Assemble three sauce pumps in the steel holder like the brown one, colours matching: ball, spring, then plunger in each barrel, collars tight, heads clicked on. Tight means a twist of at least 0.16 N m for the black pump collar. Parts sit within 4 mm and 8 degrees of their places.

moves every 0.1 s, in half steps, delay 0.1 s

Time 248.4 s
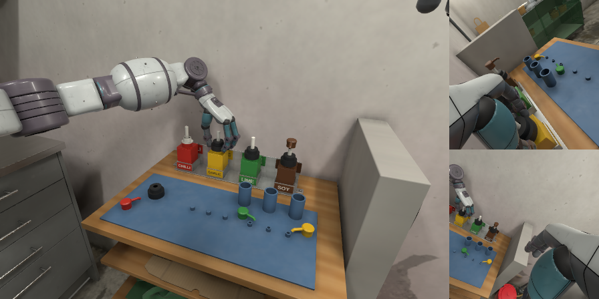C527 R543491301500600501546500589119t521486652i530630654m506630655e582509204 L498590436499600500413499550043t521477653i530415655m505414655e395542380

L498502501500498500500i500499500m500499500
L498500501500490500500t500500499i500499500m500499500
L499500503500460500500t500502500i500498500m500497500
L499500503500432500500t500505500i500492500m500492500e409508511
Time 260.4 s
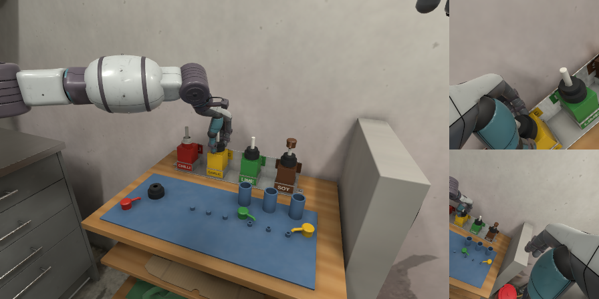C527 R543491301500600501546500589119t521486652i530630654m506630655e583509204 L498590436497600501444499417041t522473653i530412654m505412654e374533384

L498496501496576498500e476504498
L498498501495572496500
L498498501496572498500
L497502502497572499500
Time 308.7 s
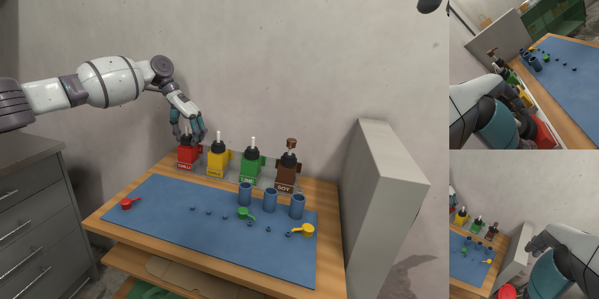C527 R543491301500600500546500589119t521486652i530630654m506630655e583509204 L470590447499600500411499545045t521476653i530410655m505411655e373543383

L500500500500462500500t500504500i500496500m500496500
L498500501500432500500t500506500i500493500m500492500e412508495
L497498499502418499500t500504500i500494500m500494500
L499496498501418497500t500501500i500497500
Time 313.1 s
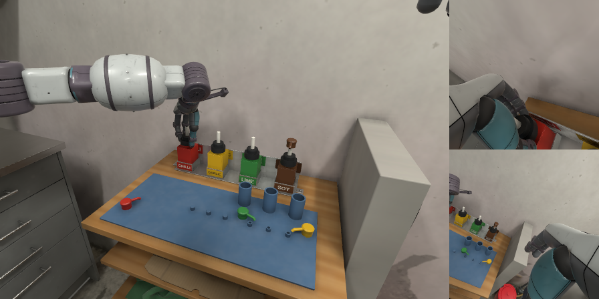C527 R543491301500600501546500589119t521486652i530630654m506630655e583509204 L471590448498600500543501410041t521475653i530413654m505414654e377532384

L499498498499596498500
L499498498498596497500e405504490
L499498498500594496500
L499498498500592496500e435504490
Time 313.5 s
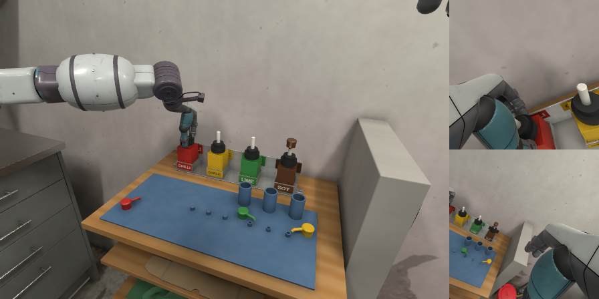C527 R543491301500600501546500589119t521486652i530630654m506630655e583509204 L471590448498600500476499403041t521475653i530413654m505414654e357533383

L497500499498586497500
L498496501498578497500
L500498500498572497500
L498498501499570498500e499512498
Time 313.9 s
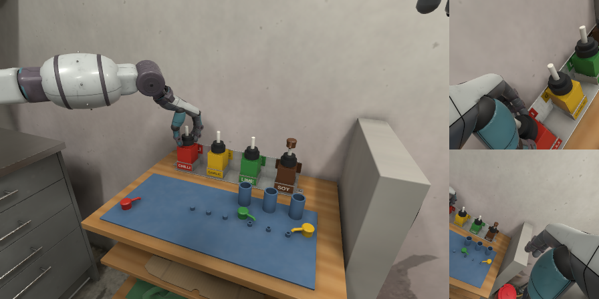C527 R543491301500600500546500589119t521486652i530630654m506630655e582509204 L471590448498600500425499434041t521475653i530413654m505414654e348534381

L498500501499572498500
L500498500499572498500
L500500500497574499500
L500500500497576499500e567540506
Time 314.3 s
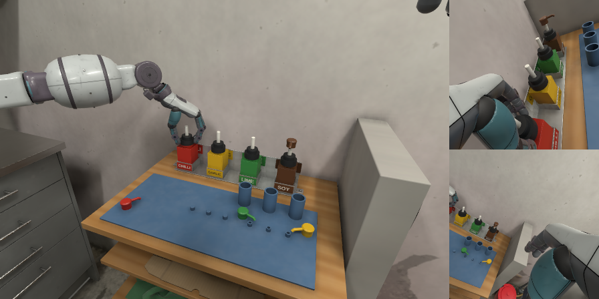C527 R543491301500600500546500589119t521486652i530630654m506630655e582508204 L470590447499600501402499479041t521475653i530413654m505414654e350538381

L500500500498580501500e588538505
L499504498498586501500
L501500497498572501500
L501498497498538501500
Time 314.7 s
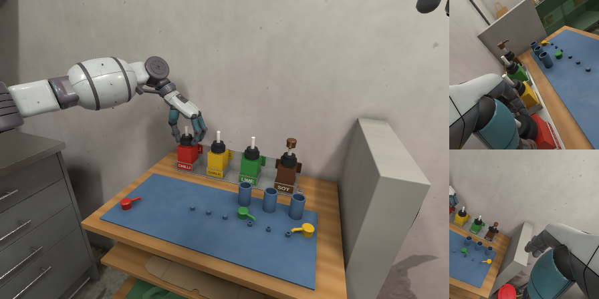C527 R543491301500600500546500589119t521486652i530630654m506630655e583509204 L470590447501600501407501537041t521475653i530413654m505414654e366544382

hold
L500498500
L500500500499500503500
hold
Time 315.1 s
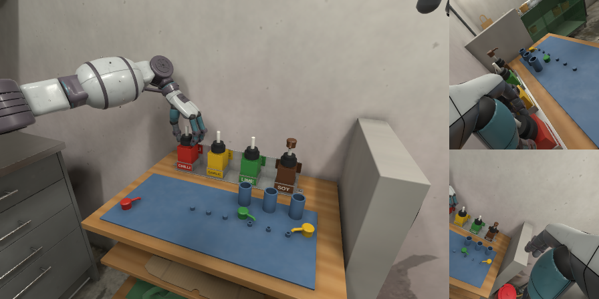C527 R543491301500600500546500589119t521486652i530630654m506630655e583509204 L470590447500600500411500545041t521475653i530413654m505414654e373544383

hold
Lt500487498i500508499m501505499
Lt500499500i500501500m500501500
L500498500501498502500t500501500i500499500m500499500
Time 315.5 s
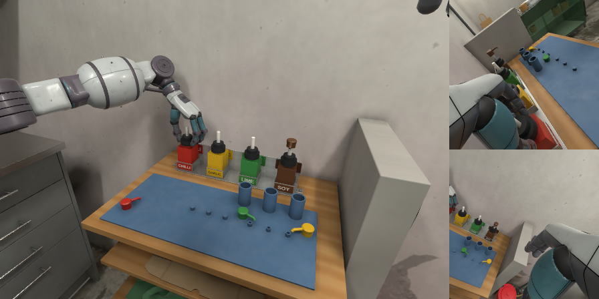C527 R543491301500600500546500589119t521486652i530630654m506630655e583509204 L470590447499600500411499545042t521475653i530412654m505413655e373543383

L500500500
L500500500500496500500t500500499i500499500m500499500
L500500500500490500500i500499500m500499500
L498498501500462500500t500504500i500495500m500495500
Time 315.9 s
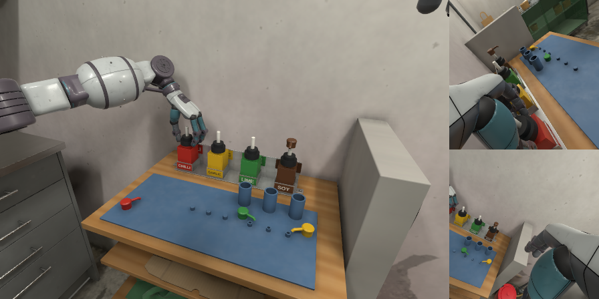C527 R543491301500600500546500589119t521486652i530630654m506630655e582509204 L470590447499600500410499543046t521477653i530410654m505412655e373543383

L500498500500432500500t500506501i500493500m500490500e412506495
L497498499502418499500t500505501m501493500
L499496498502418496500t500501500i500498500
L501498497502422496500t500498500e430486493
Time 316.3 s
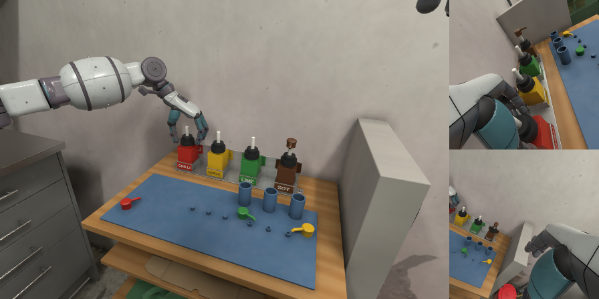C527 R543491301500600500546500589119t521486652i530630654m506630655e582509204 L470590447497600500400497497059t521482653i530404654m506403655e359544382

L502500499501424497500
L503500501501426497500e466494495
L503500501502426499500
L500500500502424499500
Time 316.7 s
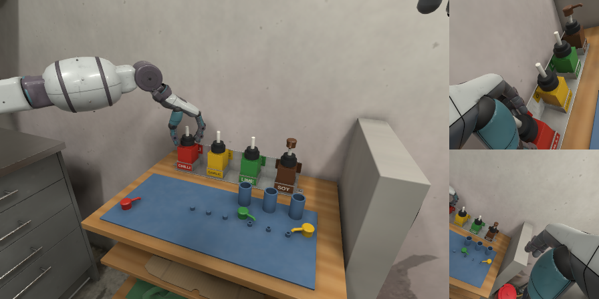C527 R543491301500600500546500589119t521486652i530630654m506630655e582509204 L471590447499600499416498445056t521480653i530404654m506403655e348542381

L501498502504420500500
L501500502503414501500
L503500501503410501500e550494509
L503500501501406502500
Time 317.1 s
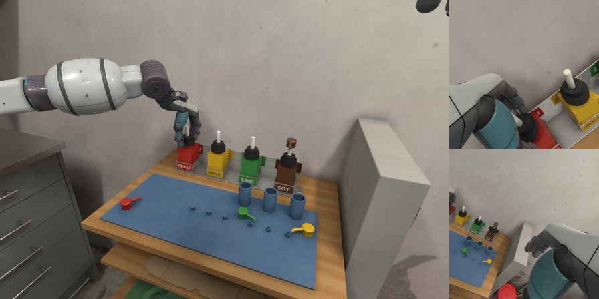C527 R543491301500600500546500589119t521486652i530630654m506630655e582509204 L470590448500600499461499408056t521480653i530404654m506403655e351541381

L502498503502404503500
L502500503502404503500e597498506
L501500502502404503500
L501498502502404503500
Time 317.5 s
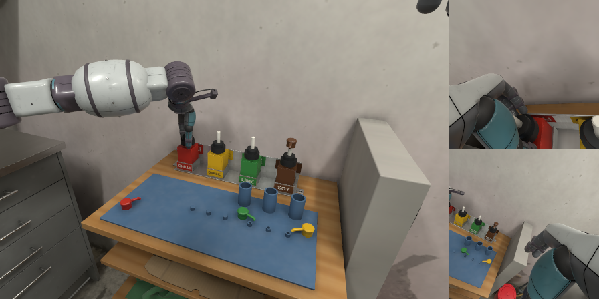C527 R543491301500600500546500589119t521486652i530630654m506630655e582508204 L471590448501600499528499404056t521480653i530404654m506403655e366541383

L502502499500404504500e618504494
L503502501500406504500e616486490
L501500502500420504500e595462491
L500498500500456504500
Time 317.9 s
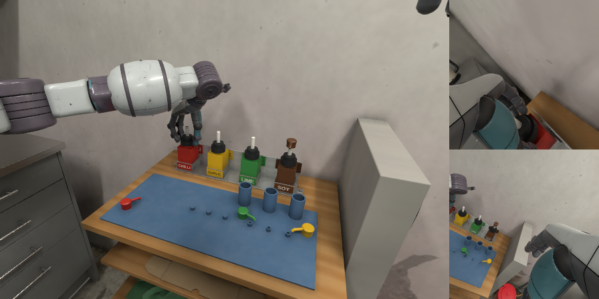C527 R543491301500600500546500589119t521486652i530630654m506630655e582509204 L471590449501600500582500443056t521480653i530404654m506403655e388541382

hold
L497498499499498503500
hold
hold
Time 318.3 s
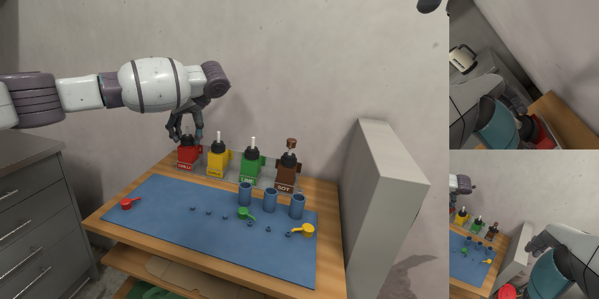C527 R543491301500600500546500589119t521486652i530630654m506630655e583509204 L470589449499600500589501454056t521480653i530404654m506403655e395538381

L502502499t500497500i500502500m500504499
Lt500495500i500505500m500506499
Lt500495500
Lt500496500i500505500m500504500
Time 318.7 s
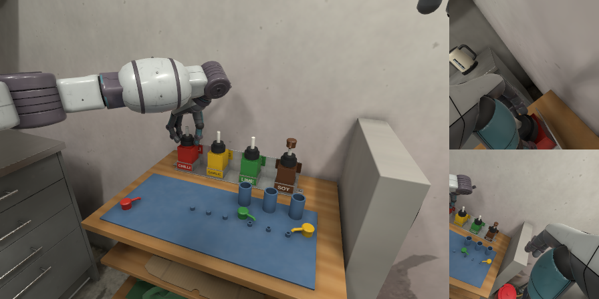C527 R543491301500600500546500589119t521486652i530630654m506630655e583509204 L471590448499600500589501454049t521477653i530407654m506408654e395538381

Lt500501500i500505500m500504500
Li500499500m500504500
Li500499500m500504500
Lt500497500i500502500m499500500
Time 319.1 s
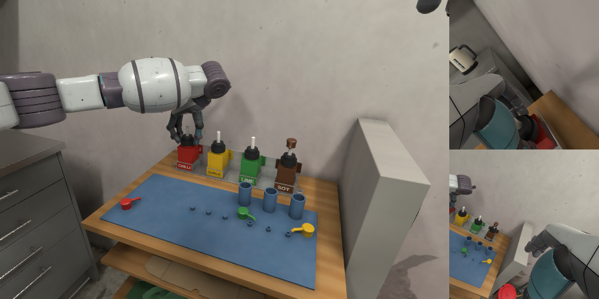C527 R543491301500600500546500589119t521486652i530630654m506630655e582509204 L470590448499600500589501454047t521478653i530410655m506412654e395538381

Lt501487498i500509499m500502499
Lt502477495i500515497m500505498
L500500500500514500500t502473494i500516496m500508498e482482504
L502500499499550498500t502475494i499516496e440464513
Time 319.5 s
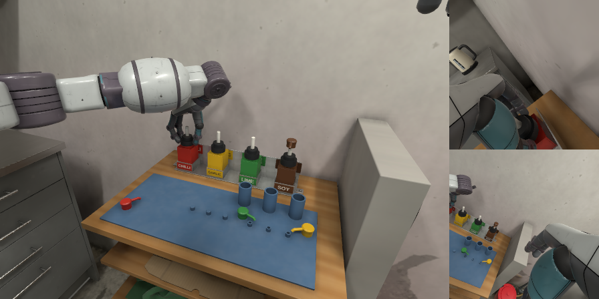C527 R543491301500600500546500589119t521486652i530630654m506630655e583509204 L471590448498600500588501453042t521474653i530412655m506412654e395538381

L500498500499580498500t502475494i499518496m501510498
L498500497499594498500e391482513
L498500497499596498500
L499500498499596498500
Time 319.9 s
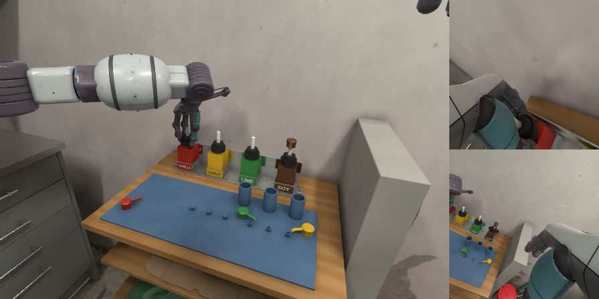C527 R543491301500600501546500589119t521486652i530630654m506630655e583509204 L471590448498600500549501413042t521474653i530412655m506413654e379532383

L499500498498596497500
L499500498498596497500
L498500497498596497500
L498500497498592497500e428506490
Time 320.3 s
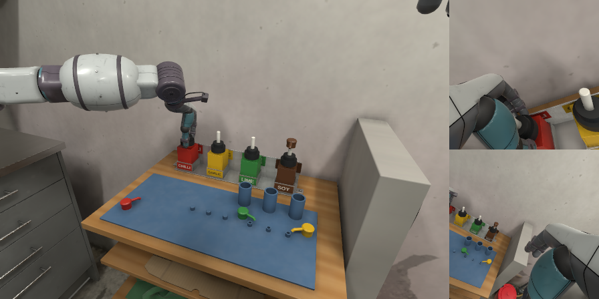C527 R543491301500600501546500589119t521486652i530630654m506630655e583509204 L471590448497600500482500402042t521474653i530412655m506413654e359533383

L497500499497588495500
L497500499498582497500
L498500501498576497500
L500500500496572498500
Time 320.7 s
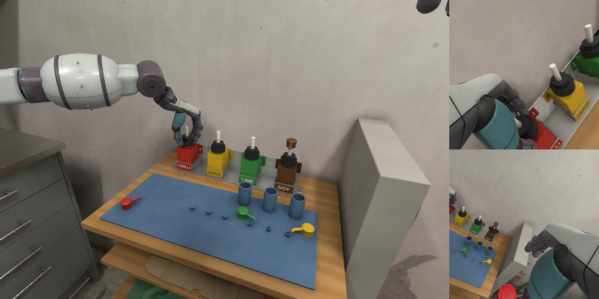C527 R543491301500600501546500589119t521486652i530630654m506630655e582509204 L471590447498600501428499430042t521474653i530412655m506413654e348534381

L500500500496572498500e510514501
L500500500497572499500
L498500501497572499500
L498500501497574499500
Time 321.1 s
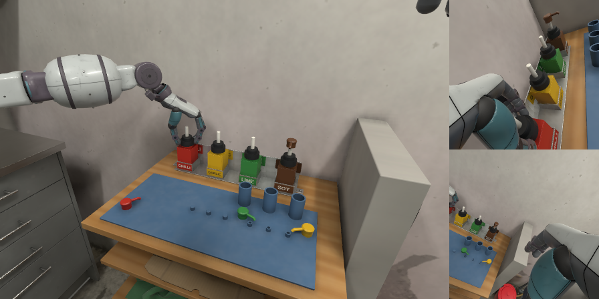C527 R543491301500600500546500589119t521486652i530630654m506630655e583509204 L471590447499600501403499475042t521474653i530412655m506413654e349537381

L498500501498580501500e582540504
L500502500498588501500
L502504499497578502500
L502502499497546502500
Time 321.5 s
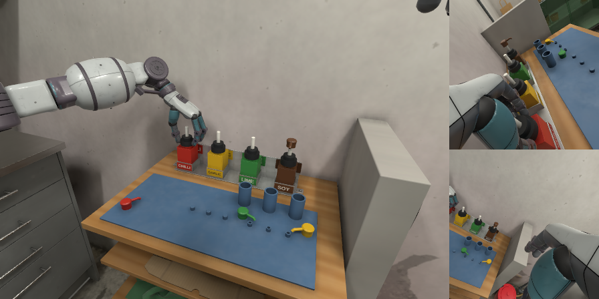C527 R543491301500600500547500589119t521486652i530630654m506630655e582508204 L470590447500600501406500533042t521474653i530412655m506413654e364544382

hold
hold
hold
L500502500501500502500
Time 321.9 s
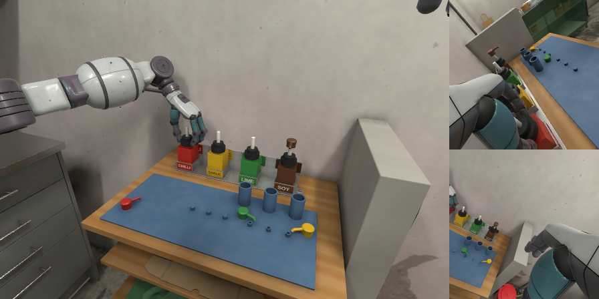C527 R543491301500600500546500589119t521486652i530630654m506630655e582508204 L470590447500600499410500544041t521475653i530413655m506413654e373543383

hold
hold
Lt502475494i500516496m500508497
Lt501488498i500508498m500504499
Lt500501500i499500500m500500501
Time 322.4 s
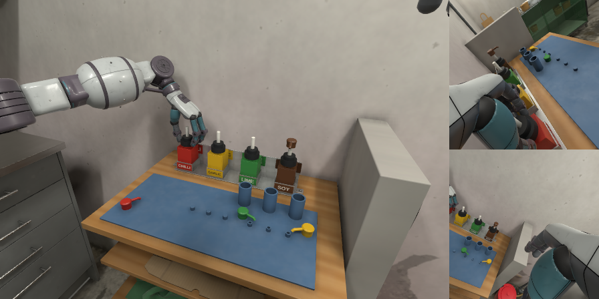C527 R543491301500600500546500589119t521486652i530630654m506630655e582508204 L470590447499600500410499544041t521475653i530413655m506413654e373543383

Li500499500m500499500
Li500499500
L498502501500496500500t501500500i500499500m500499500
L498500501500488500500t500501500i500498500m500498500
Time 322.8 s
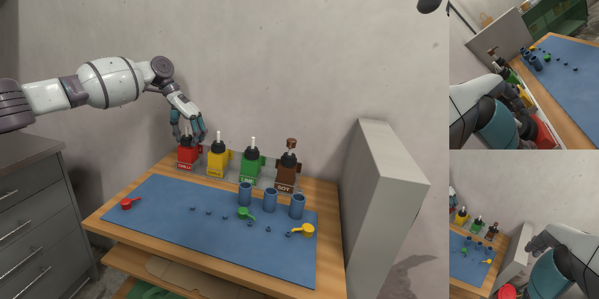C527 R543491301500600500546500589119t521486652i530630654m506630655e582508204 L470591447499600500410499544046t521477653i530411655m506412654e373543383

L500500500500462500500t500504500i500494500m500493500
L500498500500434500500t500505500i500492500m500491500
L498498501502420499500i500495500m500494500e401500492
L499496498503418498500t500501500m500498500
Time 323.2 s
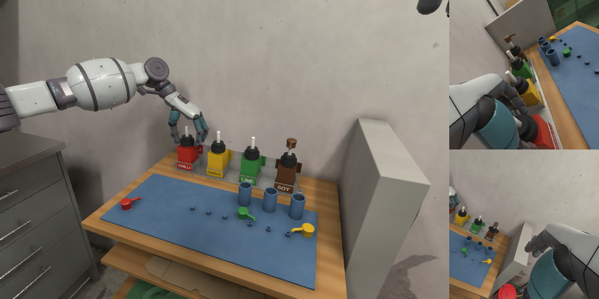C527 R543491301500600500546500589119t521486652i530630654m506630655e582508204 L470591447498600499401498512057t521481653i530404655m506404655e364545382

L501496497502422496500t500499500
L502496499501424497500
L503498501501426497500e466496495
L503498501502426499500
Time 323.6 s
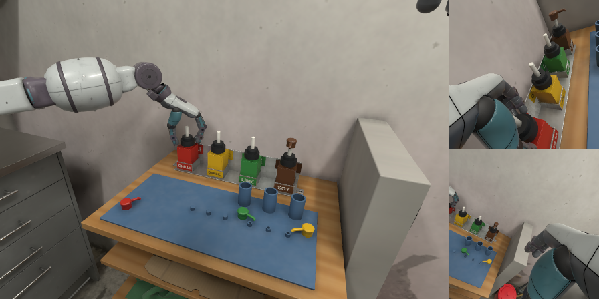C527 R543491301500600500546500589119t521486652i530630654m506630655e582509204 L470590447498600499410498457057t521481653i530403655m506403655e350542381

L501500502502426499500
L501496502503420498500
L501500502503414501500
L501498502503410501500e550492509
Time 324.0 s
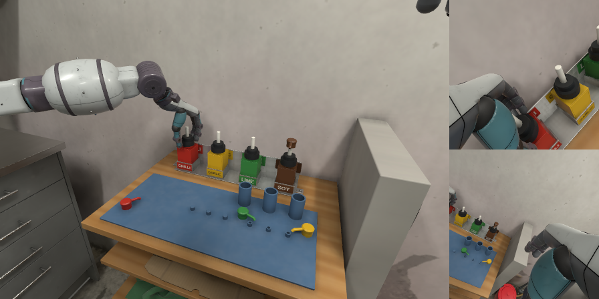C527 R543491301500600500546500589119t521486652i530630654m506630655e583509204 L470591447500600499447499415057t521481653i530403655m506403655e348542381

L504498502501408502500
L502498503501406502500
L501500502502404503500e596498507
L501498502502404503500
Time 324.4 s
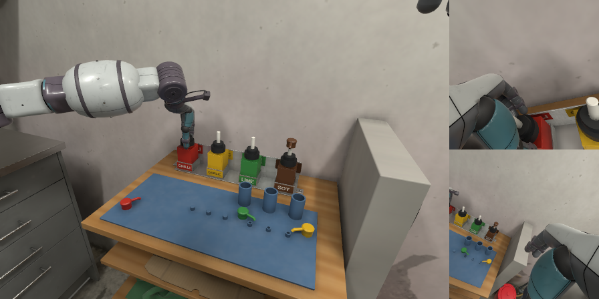C527 R543491301500600500546500589119t521486652i530630654m506630655e583508204 L471591448501600499510499401057t521480653i530403655m506403655e361542382

L503496501500404504500
L501500502500404504500e618502494
L503502501500404504500e616480490
L500498500500422504500e594464492
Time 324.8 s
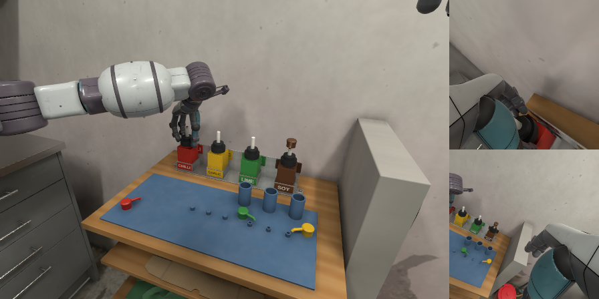C527 R543491301500600500546500589119t521486652i530630654m506630655e583508204 L470590449501600500572499430057t521480653i530403655m506403655e382543382

L500496500500458504500
hold
hold
L497498499500500500500
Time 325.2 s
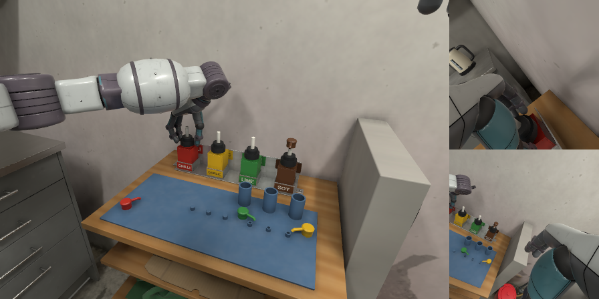C527 R543491301500600500546500589119t521486652i530630654m506630655e583509204 L471590449499600500588501452057t521480653i530403655m506403655e394539381

hold
hold
hold
Lt500499500i500502500m500502500
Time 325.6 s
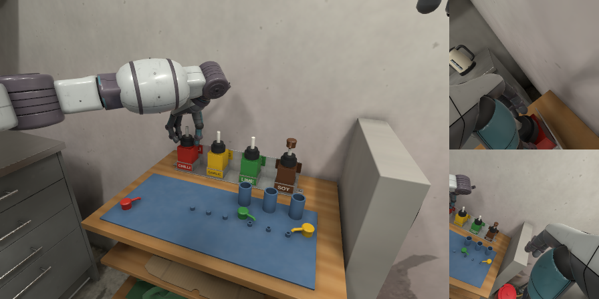C527 R543491301500600500546500589119t521486652i530630654m506630655e582509204 L470590449499600500588501452057t521480653i530403655m506403655e393538381

Lt500495500i500505500m500505500
Li500505500m500505500
Lt500495500i500505500m500505500
Lt500501500i500505500m500505500
Li500505500m500505500
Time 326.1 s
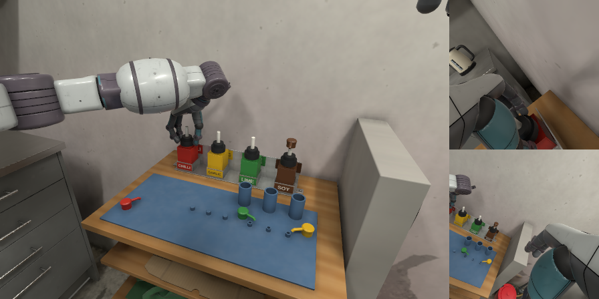C527 R543491301500600500546500589119t521486652i530630654m506630655e583509204 L470590449499600500588501452048t522477653i530409655m506409655e394538381

L500500500i500502500m500505500
Li500499500m500505500
Lt500495499i500503499m500501499
Lt501484498i500510498m500503499
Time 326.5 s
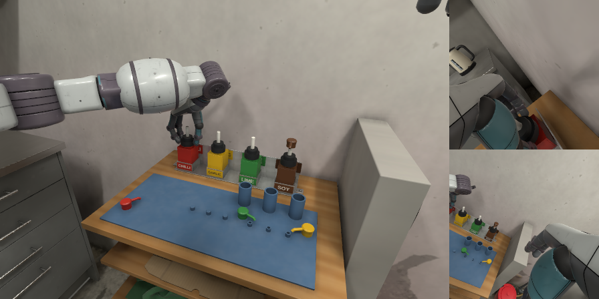C527 R543491301500600500546500589119t521486652i530630654m506630655e583509204 L470590449499600500588501452046t521479653i530412655m506414655e394538381

Lt502475495i499516496m500506497
Lt502473494i499517496m500508497
L500498500500504500500t502473494i499517496m501510497
L501498502500534500500e461472510
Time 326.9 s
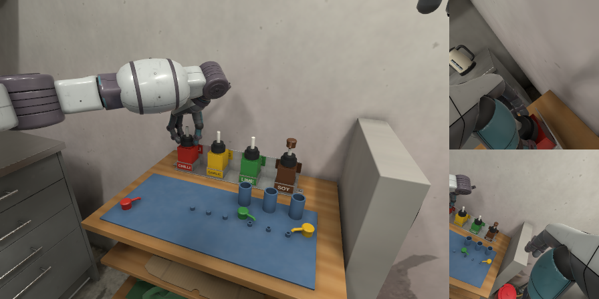C527 R543491301500600500546500589119t521486652i530630654m506630655e583509204 L470590449499600500588501452042t522475653i530413654m505413654e394538381

L500500500500570500500e421462516
L500500496497590499500
L498500497499594498500
L499500498499596498500
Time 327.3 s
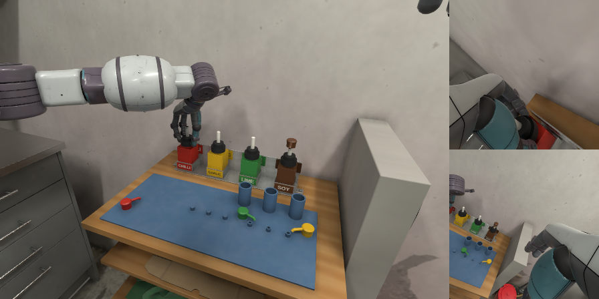C527 R543491301500600501546500589119t521486652i530630654m506630655e583508204 L471590448498600500561501421042t522475653i530414654m506414654e381533383

L501500497499596498500
L501500497498596497500
L498500497498594497500e410506491
L498500497498592497500
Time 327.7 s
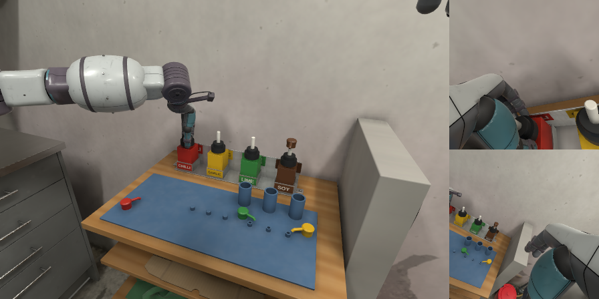C527 R543491301500600500546500589119t521486652i530630654m506630655e582509204 L471590448498600500497500400042t522475653i530414654m506414655e361534383

L499500498498590497500
L499500498498584497500t500474494i500517496e458506493
L497500499498576497500
L497498499498574497500
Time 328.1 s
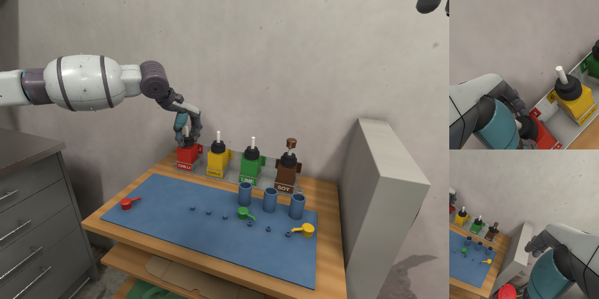C527 R543491301500600500546500589119t521486652i530630654m506630655e583509204 L471591447498600500438499422042t522475653i530414654m506414655e349535382

L498500501498574497500
L500500500499572498500
L500500500497574499500e534518502
L500500500497576499500
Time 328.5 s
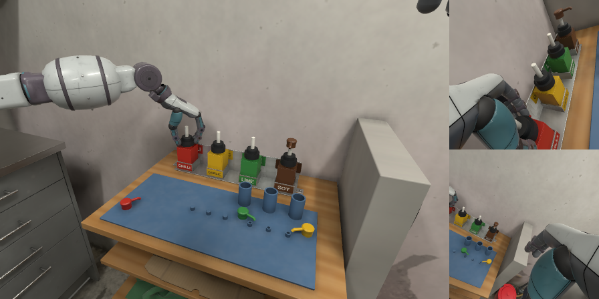C527 R543491301500600500546500589119t521486652i530630654m506630655e583509204 L471591447499600501407499464041t522475653i531414655m506414655e349539381

L500500500497580499500e578538504
L500502500498586501500
L499504498498584501500
L502500499498554501500
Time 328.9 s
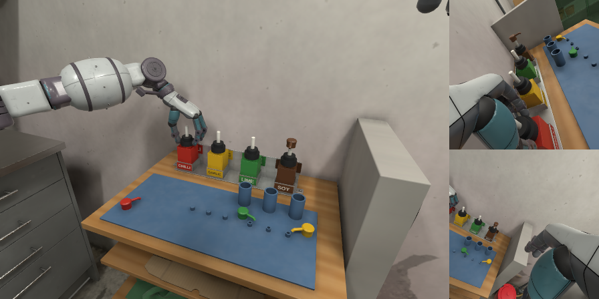C527 R543491301500600500547500589119t521486652i530630654m506630655e582508204 L471591447500600501402500521041t522475653i531414655m506414655e363545382

hold
hold
Lt501478495i499514496m500509497
Lt501482497i499512497m500507498
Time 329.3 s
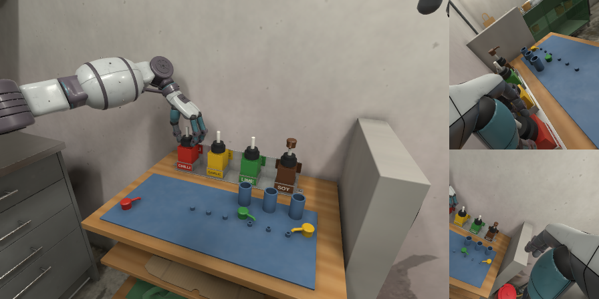C527 R543491301500600500546500589119t521486652i530630654m506630655e582508204 L471591447500600500410500543041t521475653i531414655m506414655e372544382

hold
hold
hold
hold
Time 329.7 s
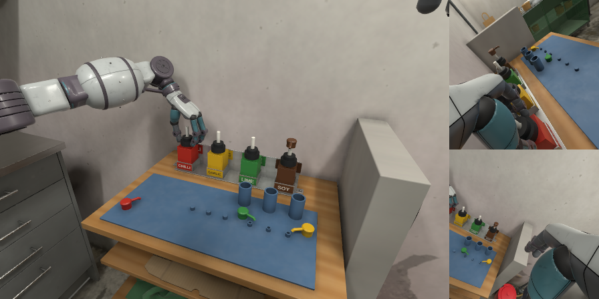C527 R543491301500600500546500589119t521486652i530630654m506630655e582508204 L471591447500600500410500543042t521476653i531414654m506414655e372544382

hold
Lt501489499i499506499m500504499
Lt500499500i500501500m500501500
L500502500503500501500t500501500i500499500m500499500
L500502500503498501500
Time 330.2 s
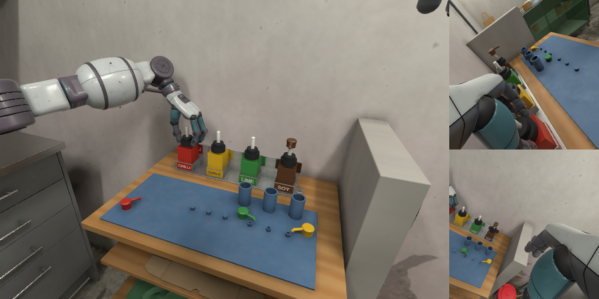C527 R543491301500600500546500589119t521486652i530630654m506630655e582508204 L471590447500600500410500543043t521477653i530414655m505413655e373544382

L498502501500496500500t500500499i500499500m500499500
L500500500500490500500t500501500i500499500m500499500
L500500500500462500500t500504500i500496500m500495500
L498500501500434500500t500506500i500491500m500491500
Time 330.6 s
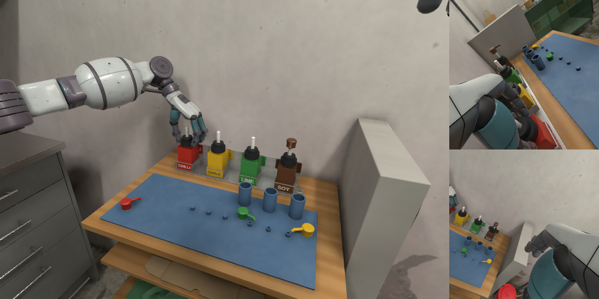C527 R543491301500600500546500589119t521486652i530630654m506630655e582508203 L471591447499600501408499540047t521479653i531412655m505412655e371544382

L497498499499420498500t500504500i499493500
L499496498501420497500t500501500m500496500
L502498499502422496500t500497500e430488493
L502500499502424496500
